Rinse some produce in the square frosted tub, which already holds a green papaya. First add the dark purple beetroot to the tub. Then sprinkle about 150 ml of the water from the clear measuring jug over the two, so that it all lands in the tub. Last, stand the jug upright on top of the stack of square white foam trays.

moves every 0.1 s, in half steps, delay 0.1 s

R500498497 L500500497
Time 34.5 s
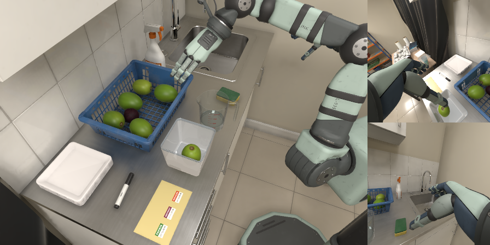C548 R606626461422562508479463591081t513490603i518589604m503590605r489590602e715597436 L503601397461589524553500585080t513510603i518411604m503411605r489410602e596573372

L495506503499506502500
L484518510496512502500
L474534517493520502500t500499500i500501500m500501500r500501500
L465546525489528504500t500499500
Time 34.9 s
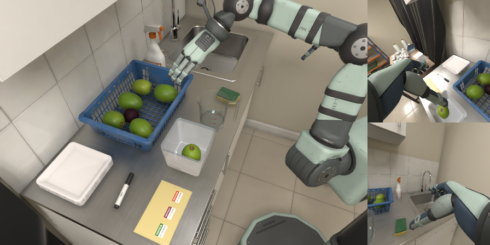C548 R606626461422562508479463591081t513490603i518589604m503590605r489590602e715597436 L500603399461589524557503582080t513510603i518411604m503411605r489410602e595572371

R500500497 L460550532488534506500t500496501i500502501m500502500r500501500
L458552533486536504500t500498501m500503500r500503500
L458554533486534504500t500500501i500501500m500501500r500501500
L458554533488534506500t500500501i500501500m500501500r500502500
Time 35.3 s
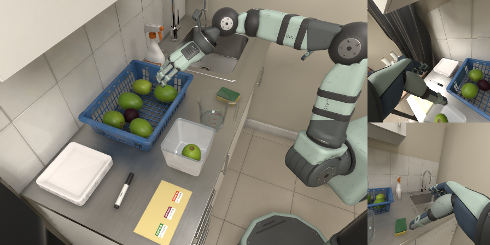C548 R606626461422562508479463591081t513490603i518589604m503590605r489590602e715597436 L492614406464590525575512565080t513508604i518413605m503413605r490413602e589571371

L458554533488536506500r500501500
L458552533488536506500
L458552533488534506500
L458552533488534506500t500499500i500501500m500501500
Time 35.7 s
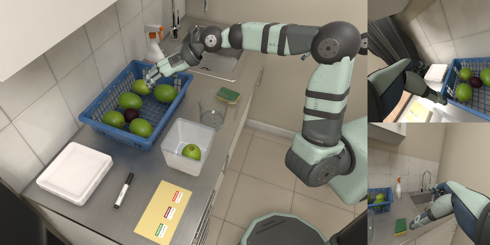C548 R606626461422562508479463591081t513490603i518589604m503590605r489590602e715597436 L483625414467591525588520543080t513507604i518414605m503413605r490414602e581572373

L458552533488534506500
L458552533488534506500i500501500
L458552533488536506500m500501500r500501500
L458552533489536504500t500499500i500501500m500502500r500502500
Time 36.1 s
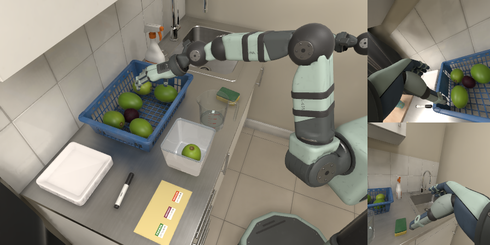C548 R606626461422562508479463591081t513490603i518589604m503590605r489590602e715597436 L474636421470592523595527518079t513506604i518415605m503414605r490414602e571575377

L458552533489534504500
L458552533488534506500i500501500m500501500
L460552535488534506500t500499500m500501500r500501500
L460552535488534506500i500501500
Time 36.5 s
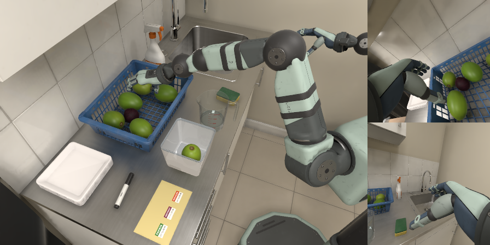C548 R606626461422562508479463591081t513490603i518589604m503590605r489590602e715597436 L466648429472593522595530491076t513505604i518416605m503416605r490415602e559580380

L458552533488534506500m500501500r500501500
L458552533488536506500t500499500i500501500
L460552535488536506500m500501500r500501500
L461550533488534506500i500501500
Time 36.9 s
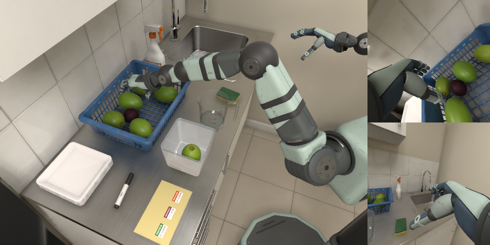C548 R606626461422562508479463591081t513490603i518589604m503590605r489590602e715597436 L457659436474594520588532465074t513504604i518418605m503417605r490416602e547589384

L465544528489528504500m500501500r500501500
L473534522492522504500m500501500r500501500
L484520513496516502500
hold
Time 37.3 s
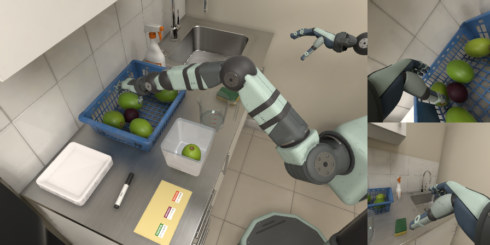C548 R605626461422562508479463591081t513490603i518589604m503590605r489590602e715597436 L449668442475595517579531447073t513503604i518418605m503418605r490417602e537600386

L503498500
hold
hold
hold
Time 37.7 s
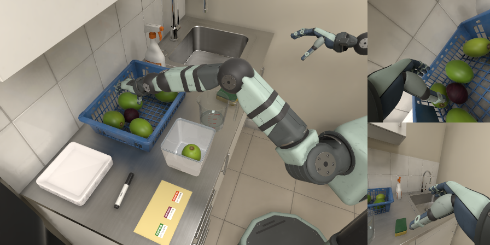C548 R606626461422562508479463591081t513490603i518589604m503590605r489590602e715597436 L449668443475595518578531445072t513503604i518418605m503418605r490418602e536602386

hold
L504496498
hold
hold
hold
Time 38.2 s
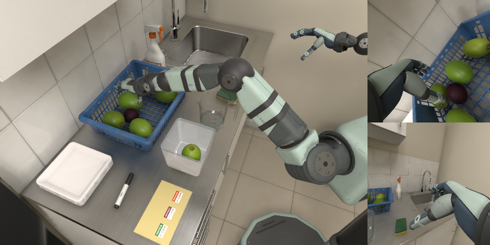C548 R605626461422562508479463591081t513490603i518589604m503590605r489590602e715597436 L449668443475595518578531445072t513503604i518418605m503418605r490418602e536602386

L503500500
L501518498
L498538499
L494560498
L493570499
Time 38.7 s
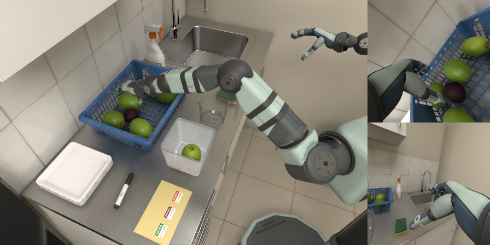C548 R606626461422562508479463591081t513490603i518589604m503590605r489590602e715597436 L449672443475595518578530445072t513503604i518418605m503418605r490418602e535604387

L494568498
L496554502
L497544500
L497544500
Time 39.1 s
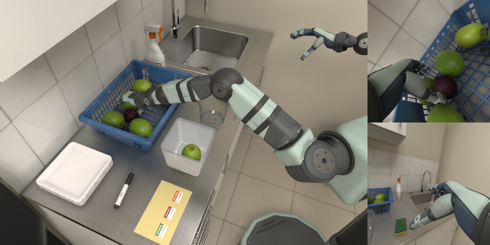C548 R605626461422562508479463591081t513490603i518589604m503590605r489590602e715597436 L447686443475595518578530445072t513503604i518418605m503418605r490418602e531613389

L498540503
L499536502
L500520500
L501506498
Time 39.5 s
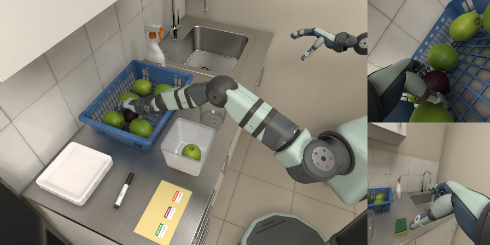C548 R605626461422562508479463591081t513490603i518589604m503590605r489590602e715597436 L446695444475595518578530445072t513503604i518418605m503418605r490418602e529620391

hold
Lt499498500i500503500m500502500r500502500
Lt499494500i500506500m500506500r500506500
Lt500491500i500509500m500509500r500509500
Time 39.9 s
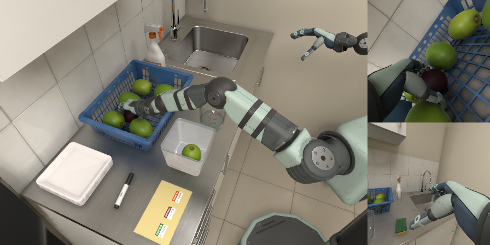C548 R605626461422562508479463591081t513490603i518589604m503590605r489590602e715597436 L446696444475595518578530445071t513503604i518419605m503418605r490418602e529621391

Lt500490500i500506500m500510500r500510500
Lt500499500i500501500m500501500r500505500
Lt500487501i500507501m500502500r500503500
Lt501474498i500514500m500506499
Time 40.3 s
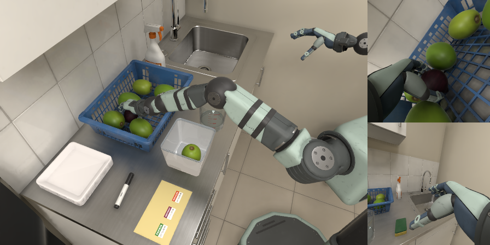C548 R605626461422562508479463591081t513490603i518589604m503590605r489590602e715597436 L446696444475595518578530445061t513497605i518425605m503423605r490429602e529621391

Lt502465495i500520499m500510499
Lm500511499
Lt502467494i499521498m500512499r500502500
Lt502468494
hold
Lr500505500
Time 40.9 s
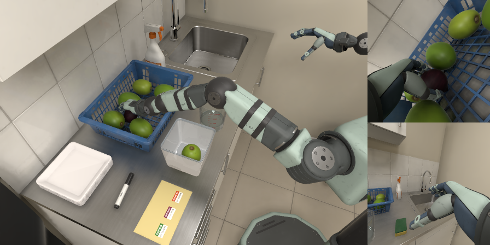C548 R605626461422562508479463591081t513490603i518589604m503590605r489590602e715597436 L446696444475595518578530445056t513494605i518426605m503424605r490430602e529621391

L502494497
L505472497
L509444495
L516412492500498500500r500502500
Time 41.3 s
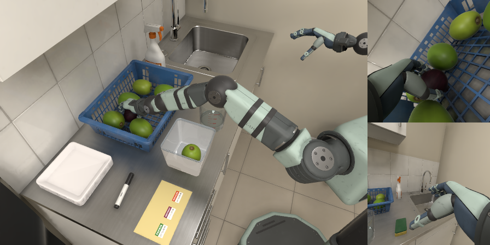C548 R605626462422562507479463591081t513490603i518589604m503590605r489590602e715597436 L446693444475595518578530445056t513494605i518426605m503425605r489431602e529619390

L524394486
L537390479498492496500
L552400470496484492500
L564410464496478489500e570418492
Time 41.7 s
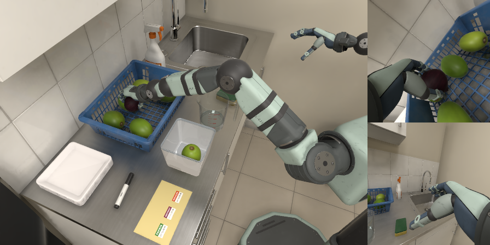C548 R605626461422562508479463591081t513490603i518589604m503590605r489590602e715597436 L452673440477596516581528448056t513494605i518426605m503425605r489431602e535603387

L572422458496476486500
L582444448494474485500
L590466441493474487500t500468494m501511499
L595484438494474488500
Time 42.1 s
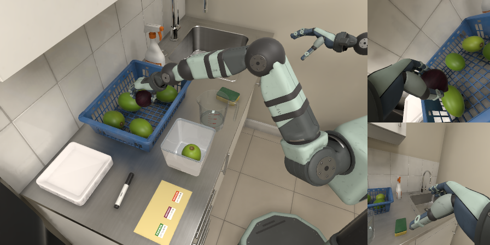C548 R605626461422562507479463591081t513490603i518589604m503590605r489590602e715597436 L467659431483598510591519463056t513494605i518426605m503425605r489431602e550587383

L597496439496476486500
L597500439496476486500
L595502438493476487500r501503499
L595502438493476487500
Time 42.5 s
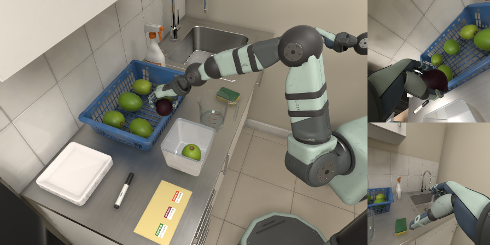C548 R606626461422562508479463591081t513490603i518589604m503590605r489590602e715597436 L487658418491599505597510479056t512494605i518426605m503424605r489431602e566577379

L593502441494476488500
L577500448496480489500
L557500461496486492500
L530500478
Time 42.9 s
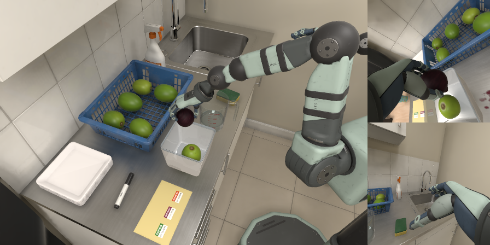C548 R606626461422562508479463591081t513490603i518589604m503590605r489590602e715597436 L504659406499600501600502494056t512494605i518426606m503424605r490431602e580572373

L511500493500496497500
hold
hold
hold
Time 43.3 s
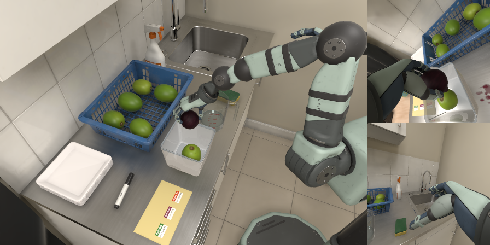C548 R606626462422562507479463591081t513490603i518589604m503590605r489590602e715597436 L507659405500600500600500496056t512494605i518426606m503424605r490431602e583572372

hold
L501498496
L501498496
hold
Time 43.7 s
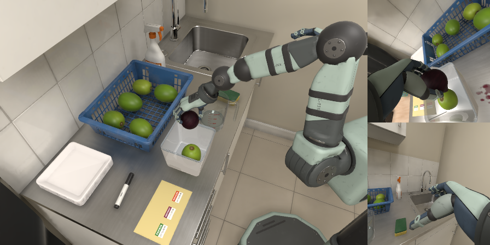C548 R606626461422562508479463591081t513490603i518589604m503590605r489590602e715597436 L507659405500600500600500496056t512494605i518426606m503424605r490431602e583572372

hold
L500512497500492500500
L498530499500482500500
L497548500500472500500
L494562501500468500500
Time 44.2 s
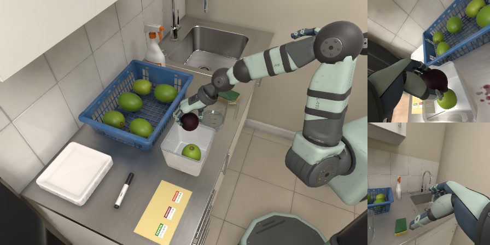C548 R606626461422562508479463591081t513490603i518589604m503590605r489590602e715597436 L506662405500600500600500502056t512494605i518426606m503424605r490431602e582573375

L496572499500474500500
L498578499500482500500t502468494r500504500
L500572497
L501566496
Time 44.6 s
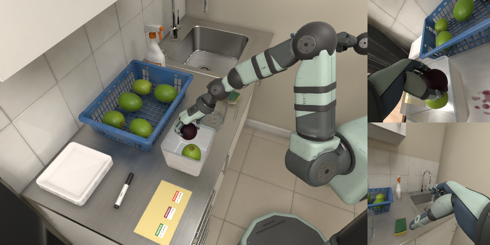C548 R606626462422562507479463591081t513490603i518589604m503590605r489590602e715597436 L505677405501600500598499520056t512494605i518426606m503424605r490431602e576579386

L501554496
L502548497
L501542498
L501538498t501475497i499516499m500509499r500502500
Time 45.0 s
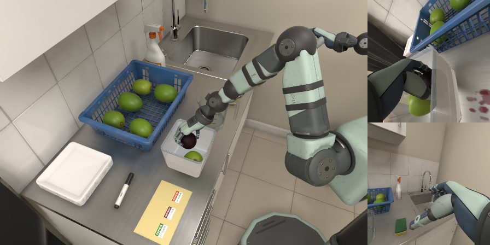C548 R606626461422562508479463591081t513490603i518589604m503590605r489590602e715597436 L505689405501600500598499521056t512494605i518426606m503424605r489431602e570585393

L502524497t500492500i500505500m500503500r500501500
Lt499500500i500499500m500499500r500499500
Lt499500500
Lt499500500i500499500m500499500r500499500
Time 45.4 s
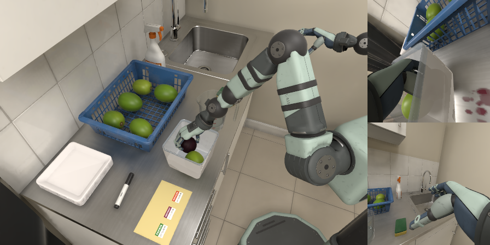C548 R605626462422562508479463591081t513490603i518589604m503590605r489590602e715597436 L505695405501600500598499521059t513496605i518425605m503423605r489431602e567589396

Lr500499500
Lt500502500i500498500m500497500r500497500
Lt500506500i500494500m500494500r500493500
Li500494500r500490500
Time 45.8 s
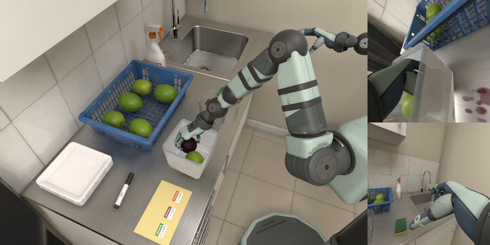C548 R606626461422562508479463591081t513490603i518589604m503590605r489590602e715597436 L505694405501600500598499521064t512498605i518423606m503420606r489428602e567589396

Li500494500m500499500r500491500
Lt501502499i500496499r500495500
Lt501497500i500502500m500501500
Lt501488501i500508501m500503500
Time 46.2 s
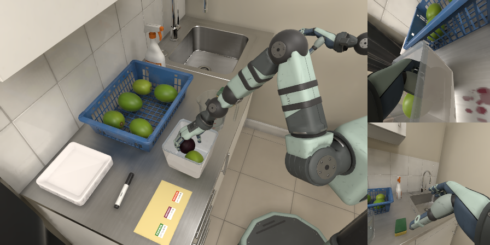C548 R606626461422562508479463591081t513490603i518589604m503590605r489590602e715597436 L505694405501600500598499521072t512502605i518418606m503418606r489418602e568589396

Lt501480501i500512501m500506500
Lt500505499i500499499m500500499
L501500498i500495499m500498500
Lt500513498i500494499
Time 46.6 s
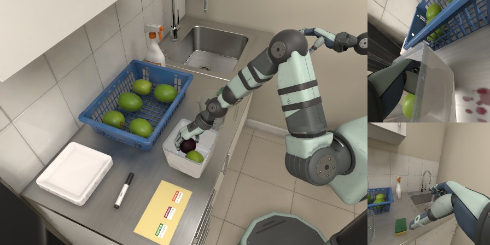C548 R606626461422562508479463591081t513490603i518589604m503590605r489590602e715597436 L505694405501600500598499521062t513496605i518421606m503420605r489418602e568589396

Rt515507502i501506498m500503500 Lt500505499i500497499
Rt540532497i502517491m500513497r499506498 Lt500501500i500498500
Rt549558483i503524485m500523493r498518492
Rt531574466i504525480m500528487r497522488
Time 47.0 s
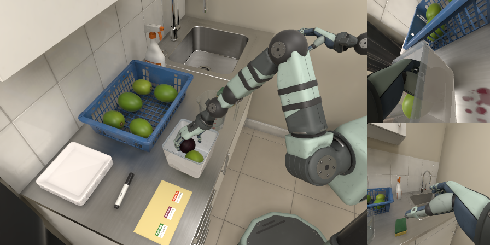C548 R606626461422562508479463591079t541507604i519599600m503598604r489594601e715597436 L505694405501600500598499521072t512503604i517419605m503419605r489418602e567589396

Rt499567463m500521488r497522484
Rt484542475m500512491
Rt485518491i501503496m501507493r499505496
Rt491506498i500495504m501501498 Li501499499
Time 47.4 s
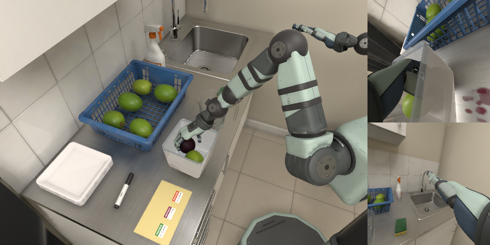C548 R606626461422562508479463591026t555582565i522617585m503624590r486619585e715597436 L505694405501600500598499521072t512503604i517418606m503419605r489418602e567589396

Rt498501500i498477510m500485509r501490507
Rt501498502i497460506m500462512r502472511
Rt503496503i498459495m500455503r503457505
Rt502498501m500464495r502461496 Li501498500
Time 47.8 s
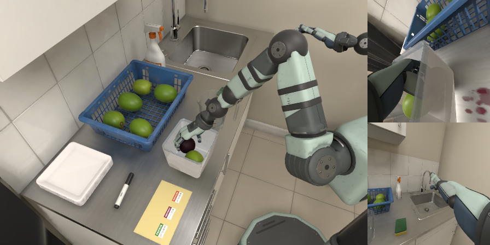C548 R606626461422562508479463591000t551583565i520583596m504598600r487598595e715597436 L505694405501600500598499521072t512503604i518419605m503419605r489418602e567589396

Rt502498501r501478494
Rm500493497
Rr500497498 Li500499500
R498502496 L500494497
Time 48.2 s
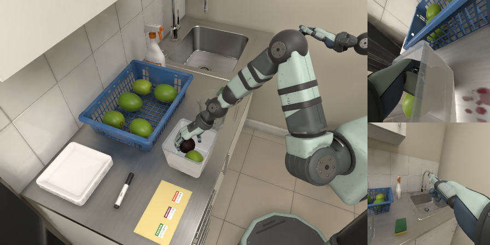C548 R606626461422562508479463591000t554581567i519568588m504571593r489567590e715597436 L505694405501600500598499521072t512503604i518418605m503419605r489418602e567589396

R486518489495500506500 L500474497
R469538481489500514500 L500450497
R451560471485498522500 L500434500i500501500
R441574466480498528500 L501424498
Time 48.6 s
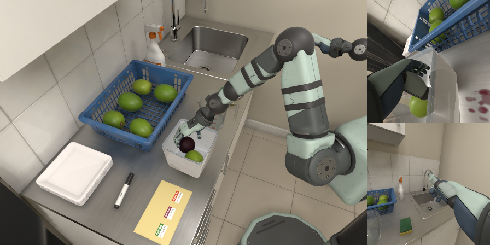C548 R601631459418557505482466592000t554581567i519568588m504571593r489566589e712597438 L505688405500600500598500521073t512503604i518417605m503419605r489418602e570586393

R436580462478500531500 L498410499
R436580462479500529500 L495400496503500500500m500499500r500499500e544464451
R445566467483498525500 L489418494510504500500e526470451
R459552475487498520500e460592547 L483444492516506500500
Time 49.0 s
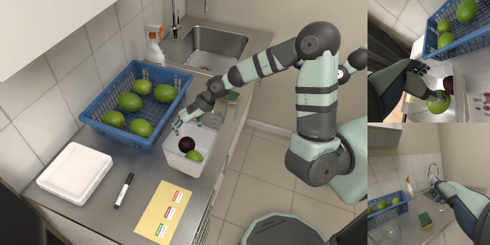C548 R587647452408539497487477596000t554581567i520568588m504571593r489566589e696605450 L504669405500600502598499521072t513503604i518418605m503418605r489418602e578577383

R465546477488500518500e466598540 L479458491517508498500
R465542477486500517500e462592531 L476466491520508498500t500502500i500498500m500499500r500499500
R464540481488500516500e450586521 L476476491520508498500e482490465
R464538481489500517500e439580513 L477484490520508498500t500501500e485494478
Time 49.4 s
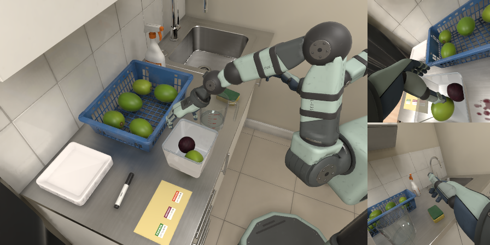C548 R579657448404528493489485598000t554581567i520568588m504571593r489566589e687624458 L500661404502599515599496515075t512504604i518417605m503417605r489417602e576572373

R466538485489500517500e432580505 L479486491518508499500e484498482
R458548485487498520500e420588495 L475486490522510497500t500501500m500499500r500499500e475496477
R442564482483500528500e407602482 L464482487528512497500e462498470
R440566483483500528500e414598473 L457480484534514496500i500499500m500498500r500498500e453502466
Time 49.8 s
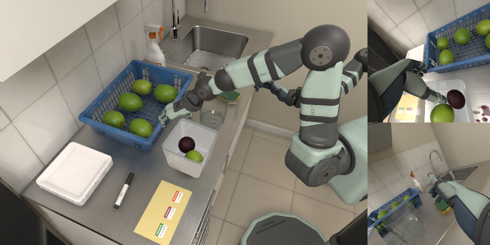C548 R571667445402515491489492599000t554581567i520568588m504571593r489566589e673641459 L495658403505595529599492507076t512506604i518416605m503417606r489416602e573571368

R448554485484500523500 L454482484537516496500e445506464
R469534491490500515500 L457480484538516497500t500501500i500498500m500498500r500498500e437510463
R488514496 L458480485537516499500e432516464
L460480486537516499500t500502500m500498500e431522465
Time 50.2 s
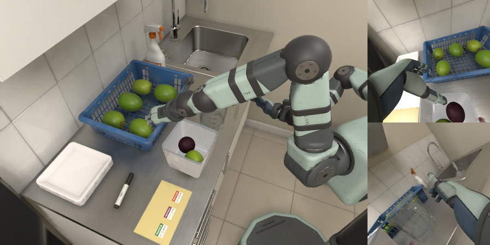C548 R561677443401501490490499599000t554581567i520568588m504571593r489566589e660657454 L485654400512585552599490494080t512507604i518414605m503415606r489414602e562572360

L459480488538516497500e425530466
L456480488537514496500i500499500r500498500e423536465
L454482487537514496500e423544465
L456482485535516497500t500501500i500499500m500498500e422552463
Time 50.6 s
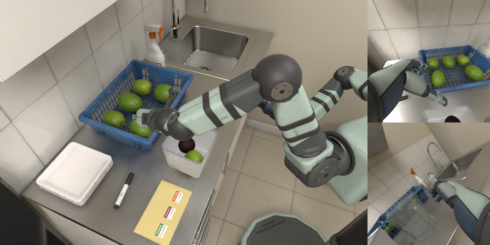C548 R561677443401500490490500599000t554581567i520568588m504571593r489566589e659658454 L476650399521569570598491480080t512508604i518413605m503413606r489412602e548577352

R504500498499500502500 L457482486537516499500e423560465
L459480488538516497500t500502500i500499500r500499500e426568462
L459482488537514496500e428578456
L463484489532512498500i500498500m500499500r501499500e441574456
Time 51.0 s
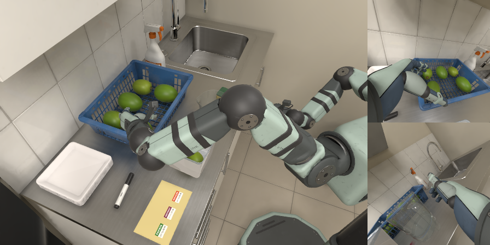C548 R561677443401500490490500599000t554581567i520568588m504571593r489566589e660658454 L467646396531549582594495467080t512509604i518412605m503411606r489411602e532589345

L472486490527510498500t500501500
L482488494518508499500r500499500
R504498498
L501496498503500500500
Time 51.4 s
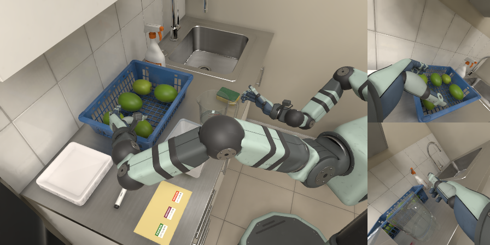C548 R561677443401500490490500599000t554581567i520568588m504571593r489566589e660658454 L461643395538535586592500460080t512510603i518412605m503411606r490410602e523602336

hold
hold
hold
hold
hold
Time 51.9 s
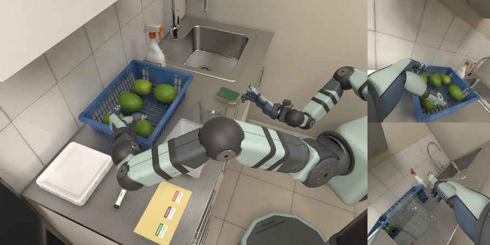C548 R561677443401500490490500599000t554581567i520568588m504571593r489566589e660658454 L461643395538534586592500460080t512510603i518412605m503411606r489410602e522603336

R504498498
hold
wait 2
R490506497
R475512496
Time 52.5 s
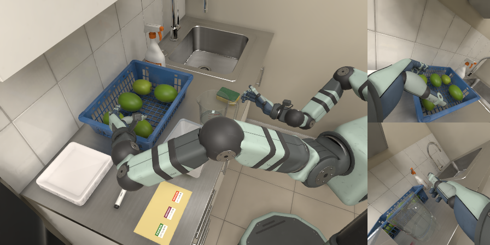C548 R561677443401500490490500599000t554581567i520568588m504571593r489566589e660658454 L461643395538534586592500460080t512510603i518412605m503411606r489410602e522603336

R468516492
R468516492500502500500
R472514490
R477508487
